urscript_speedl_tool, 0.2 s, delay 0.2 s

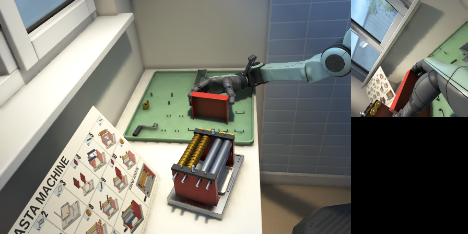R 58 626 950, -37 5 -93, -93 0 37, 115, tips 19 -20 144, 27 133 145, 5 132 146, -16 133 142. Base. Camera 720, -7 59 81, 99 11 0

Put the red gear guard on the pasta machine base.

speedl(in_tool([0.000, 0.000, 0.000, 0.00, 0.00, 0.00]), a=5)
rq_move(3)
set_thumb([-0.004, 0.094, 0.013])
set_index([0.001, -0.059, 0.022])
set_middle([0.000, -0.006, -0.010])
set_ring([0.000, -0.006, 0.002])
set_base([0.000, 0.000, 0.00])
